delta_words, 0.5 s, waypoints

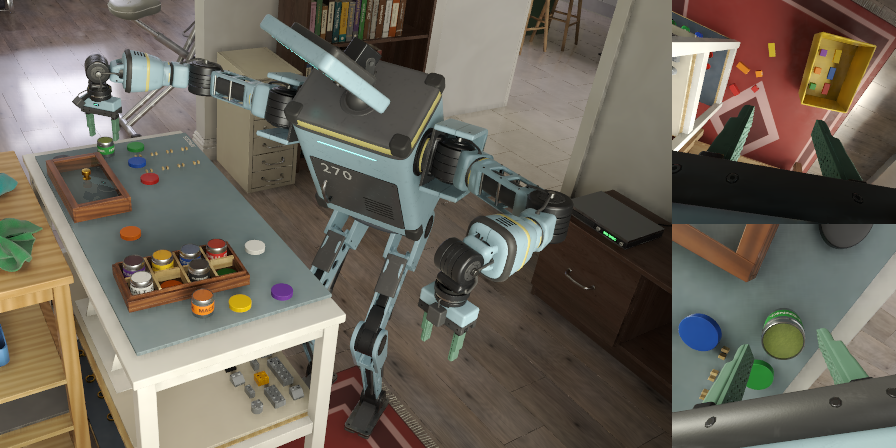R -619 992 1981, 1 100 0, -96 1 27, 68. L 300 955 1089, 0 100 1, 68 1 -74, 62. Base. Camera 1072, 5 53 84, 100 -9 0

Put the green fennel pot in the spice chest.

R right 1 down 26 L tipaway 0 B500500500
